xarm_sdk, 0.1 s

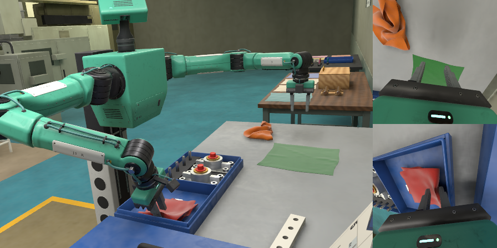R 428 -474 43, 0 38 -93, -2 -93 -38, 22. L 717 302 160, -1 1 -100, 100 0 -1, 50. Base. Camera 871 -1184 526, -42 87 -27, 91 41 -7
right.set_servo_cartesian([427.7, -474.1, 43.0, -158.0, 0.6, -1.0])
right.set_gripper_position(173)
left.set_servo_cartesian([717.1, 302.0, 159.9, -179.6, -0.4, 89.9])
left.set_gripper_position(387)
base.move(0.0, 0.0, 0.0)

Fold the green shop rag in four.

right.set_servo_cartesian([427.8, -480.7, 63.8, -158.0, 0.6, -1.0])
left.set_servo_cartesian([716.8, 302.3, 160.0, -179.6, -0.3, 89.9])
base.move(0.1, 0.2, 0.0)
